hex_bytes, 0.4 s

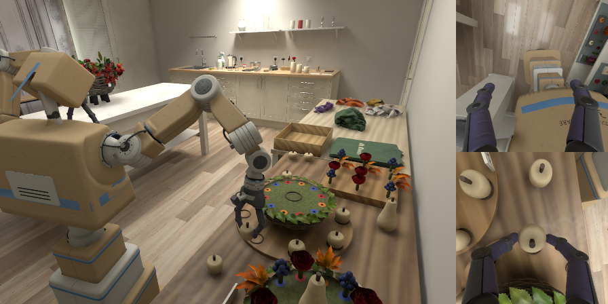R 41 556 631, -13 98 -12, -65 0 76, 43, tips 0 -30 146, 0 30 146. L -639 333 1061, 0 100 0, 96 0 -28, 126, tips 0 75 146, 0 -74 147. Base. Camera 648, -2 42 91, 100 4 0

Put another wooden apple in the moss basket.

5DC83E8C17D980A8C4C5E800800800800800800800800800800800800000800800800800800800800800800
